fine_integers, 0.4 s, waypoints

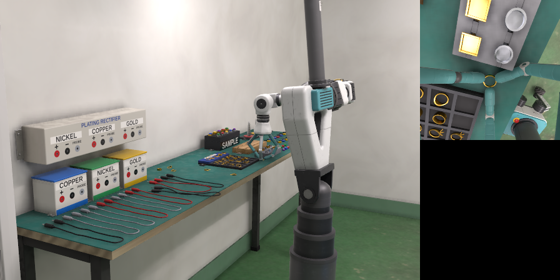R 459 -477 -20, 0 0 -100, -99 15 0, 17, tips 0 -15 168, 13 8 167, -13 7 168. Base. Camera -594 1526 542, 55 -81 -19, -83 -56 0
45892,-47659,-1985,-20476,23821,-36,1749,0,-1502,16779,1348,760,16738,-1306,723,16782,0,0,0

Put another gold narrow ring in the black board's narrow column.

45883,-47671,-2015,-20475,23821,-31,21,0,-1202,16579,948,560,16538,-906,523,16582,-3,-11,0
